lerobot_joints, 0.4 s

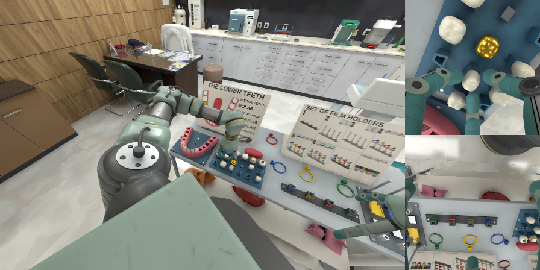R joints 92 33 -81 114 -126 121 130, 436 -120 256, 0 0 -100, 0 100 0, 142, tips 0 -82 147, 71 41 147, -71 41 147. L joints 69 61 -91 109 -133 90 -69, 426 337 45, 0 0 -100, -5 -100 0, 30, tips 0 23 147, 19 -11 146, -20 -11 146. Torso joints 452. Base. Head 54 46. Camera 74 67 646, 40 57 -72, 81 -58 0
{"right_j1.pos": 92.2, "right_j2.pos": 32.7, "right_j3.pos": -81.4, "right_j4.pos": 114.2, "right_j5.pos": -126.1, "right_j6.pos": 121.4, "right_j7.pos": 130.5, "right_grip.pos": 100, "right_thumb_x.pos": 0.0, "right_thumb_y.pos": -81.8, "right_thumb_z.pos": 146.7, "right_index_x.pos": 70.7, "right_index_y.pos": 40.8, "right_index_z.pos": 146.7, "right_middle_x.pos": -70.7, "right_middle_y.pos": 40.8, "right_middle_z.pos": 146.7, "left_j1.pos": 68.9, "left_j2.pos": 61.2, "left_j3.pos": -90.6, "left_j4.pos": 109.3, "left_j5.pos": -133.1, "left_j6.pos": 90.1, "left_j7.pos": -69.3, "left_grip.pos": 21, "left_thumb_x.pos": 0.0, "left_thumb_y.pos": 23.2, "left_thumb_z.pos": 146.5, "left_index_x.pos": 19.5, "left_index_y.pos": -11.3, "left_index_z.pos": 146.5, "left_middle_x.pos": -20.0, "left_middle_y.pos": -11.2, "left_middle_z.pos": 146.5, "t1.pos": 451.6, "forward.pos": 0.0, "left.pos": 0.0, "turn_left.pos": 0.0, "pan.pos": 54.5, "tilt.pos": 46.0}

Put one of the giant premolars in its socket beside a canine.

{"right_j1.pos": 92.1, "right_j2.pos": 32.7, "right_j3.pos": -81.4, "right_j4.pos": 114.1, "right_j5.pos": -126.0, "right_j6.pos": 121.3, "right_j7.pos": 130.4, "right_grip.pos": 100, "right_thumb_x.pos": 0.0, "right_thumb_y.pos": -81.8, "right_thumb_z.pos": 146.7, "right_index_x.pos": 70.7, "right_index_y.pos": 40.8, "right_index_z.pos": 146.8, "right_middle_x.pos": -70.7, "right_middle_y.pos": 40.8, "right_middle_z.pos": 146.8, "left_j1.pos": 67.7, "left_j2.pos": 60.8, "left_j3.pos": -90.6, "left_j4.pos": 108.5, "left_j5.pos": -133.5, "left_j6.pos": 88.6, "left_j7.pos": -68.8, "left_grip.pos": 21, "left_thumb_x.pos": 0.0, "left_thumb_y.pos": 22.6, "left_thumb_z.pos": 146.8, "left_index_x.pos": 19.4, "left_index_y.pos": -11.1, "left_index_z.pos": 146.5, "left_middle_x.pos": -19.4, "left_middle_y.pos": -11.4, "left_middle_z.pos": 146.4, "t1.pos": 451.7, "forward.pos": 0.1, "left.pos": 0.0, "turn_left.pos": 0.0, "pan.pos": 54.4, "tilt.pos": 46.0}
